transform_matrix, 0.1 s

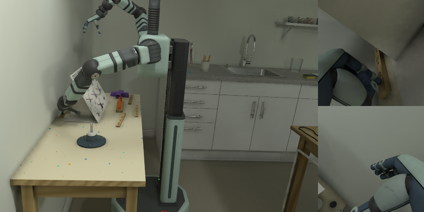R 433 -321 465, 0 0 -100, 100 0 0, 81, tips 13 -10 103, 18 89 104, 3 90 105, -11 90 102. L 553 39 20, 34 -33 -88, -7 93 -37, 0, tips 17 -37 68, 14 -41 105, 5 -37 63, -8 -34 56. Base. Camera 148 1633 620, -9 -95 -31, -99 7 7
right matrix: 0.001 1.000 -0.002 0.433 1.000 -0.001 0.002 -0.321 0.002 -0.002 -1.000 0.465; gripper: 0.081; thumb: 0.013 -0.010 0.103; index: 0.018 0.089 0.104; middle: 0.003 0.090 0.105; ring: -0.011 0.090 0.102
left matrix: -0.937 -0.069 0.343 0.553 -0.188 0.926 -0.326 0.039 -0.295 -0.370 -0.881 0.020; gripper: 0.000; thumb: 0.017 -0.037 0.068; index: 0.014 -0.041 0.105; middle: 0.005 -0.037 0.063; ring: -0.008 -0.034 0.056
base: 0.000 0.000 0.000

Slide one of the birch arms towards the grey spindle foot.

right matrix: 0.001 1.000 -0.001 0.434 1.000 -0.001 0.002 -0.321 0.002 -0.001 -1.000 0.465
left matrix: -0.937 -0.071 0.341 0.552 -0.188 0.928 -0.323 0.067 -0.294 -0.366 -0.883 0.017; thumb: 0.018 -0.037 0.068; index: 0.014 -0.040 0.105
